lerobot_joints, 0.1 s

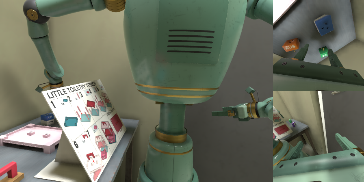R joints -53 21 8 98 -61 58 -151, 146 -257 140, 71 65 -28, 68 -73 3, 110. L joints -10 81 -45 85 82 -19 -47, 247 579 95, 28 3 -96, 82 52 25, 66. Torso joints 507. Base. Camera -631 124 346, 99 3 -16, 4 -100 4
{"right_j1.pos": -52.9, "right_j2.pos": 21.2, "right_j3.pos": 8.2, "right_j4.pos": 98.2, "right_j5.pos": -61.1, "right_j6.pos": 57.9, "right_j7.pos": -151.2, "right_grip.pos": 100, "left_j1.pos": -10.4, "left_j2.pos": 81.5, "left_j3.pos": -45.0, "left_j4.pos": 84.5, "left_j5.pos": 81.9, "left_j6.pos": -19.5, "left_j7.pos": -46.7, "left_grip.pos": 60, "t1.pos": 507.0, "forward.pos": 0.0, "left.pos": 0.0, "turn_left.pos": 0.0}

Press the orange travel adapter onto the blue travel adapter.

{"right_j1.pos": -52.9, "right_j2.pos": 21.1, "right_j3.pos": 8.2, "right_j4.pos": 98.2, "right_j5.pos": -61.1, "right_j6.pos": 57.9, "right_j7.pos": -151.3, "right_grip.pos": 100, "left_j1.pos": -15.5, "left_j2.pos": 81.8, "left_j3.pos": -42.1, "left_j4.pos": 82.6, "left_j5.pos": 112.5, "left_j6.pos": -14.3, "left_j7.pos": -73.0, "left_grip.pos": 60, "t1.pos": 507.0, "forward.pos": 0.1, "left.pos": 0.0, "turn_left.pos": 0.0}
